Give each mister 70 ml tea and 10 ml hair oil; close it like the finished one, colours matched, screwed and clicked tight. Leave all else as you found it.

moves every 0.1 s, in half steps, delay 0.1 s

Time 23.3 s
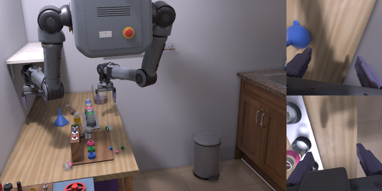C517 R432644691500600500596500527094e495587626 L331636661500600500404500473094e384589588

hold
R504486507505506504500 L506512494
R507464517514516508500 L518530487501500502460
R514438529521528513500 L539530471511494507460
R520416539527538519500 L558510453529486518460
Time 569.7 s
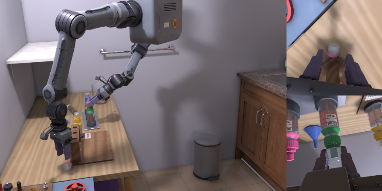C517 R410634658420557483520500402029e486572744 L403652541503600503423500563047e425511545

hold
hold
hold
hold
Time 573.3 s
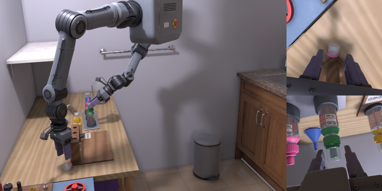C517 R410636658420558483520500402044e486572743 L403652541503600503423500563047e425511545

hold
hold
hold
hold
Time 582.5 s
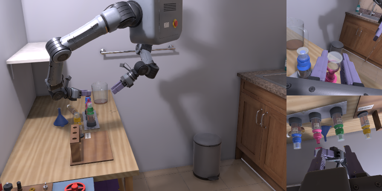C517 R445619671420558483520500402044e493571757 L407624685570524568570500428029e395543595

hold
hold
hold
hold
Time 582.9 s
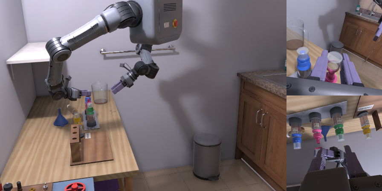C517 R445619671420558483520500402044e493571757 L407624685570524568570500428029e395543595

hold
hold
hold
hold
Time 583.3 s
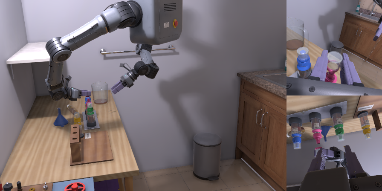C517 R445619671420558483520500402044e493571757 L407624685570524568570500428029e395543595

hold
hold
hold
hold
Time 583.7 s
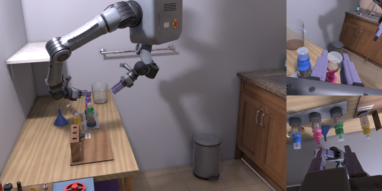C517 R445619671420558483520500402044e493571757 L407624685570524568570500428029e395543595

hold
hold
hold
hold
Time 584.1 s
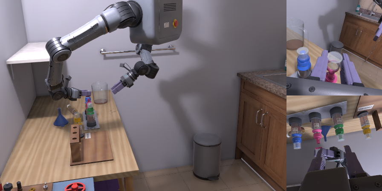C517 R445619671420558483520500402044e493571757 L407624685570524568570500428029e395543595

hold
hold
hold
hold
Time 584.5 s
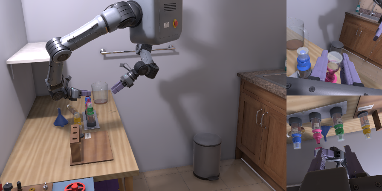C517 R445619671420558483520500402044e493571757 L407624685570524568570500428029e395543595

hold
hold
hold
hold
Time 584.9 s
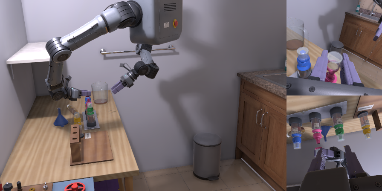C517 R445619671420558483520500402044e493571757 L407624685570524568570500428029e395543595

hold
hold
hold
hold
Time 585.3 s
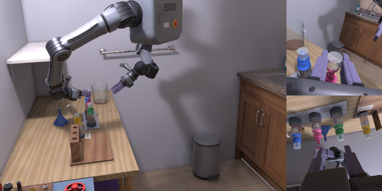C517 R445619671420558483520500402044e493571757 L407624685570524568570500428029e395543595

hold
hold
hold
hold
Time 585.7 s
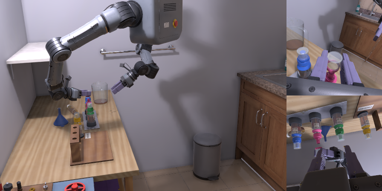C517 R445619671420558483520500402044e493571757 L407624685570524568570500428029e395543595

hold
hold
hold
hold
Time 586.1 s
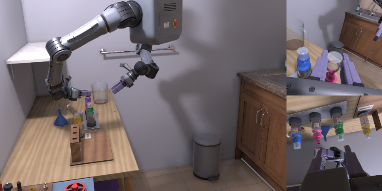C517 R445619671420558483520500402044e493571757 L407624685570524568570500428029e395543595

hold
hold
L502516499
L502534499
